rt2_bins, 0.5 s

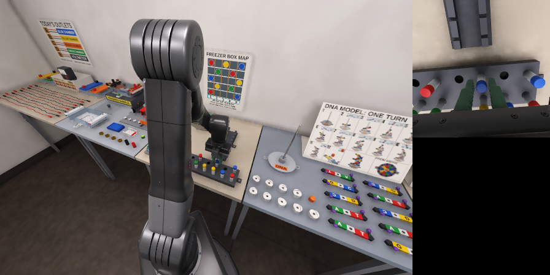R 316 -291 859, 0 0 -100, -76 -65 0, 25. Base. Camera -94 -37 1443, 67 -32 -67, -43 -90 0

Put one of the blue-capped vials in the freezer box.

0 128 128 139 128 128 128 223 128 128 128
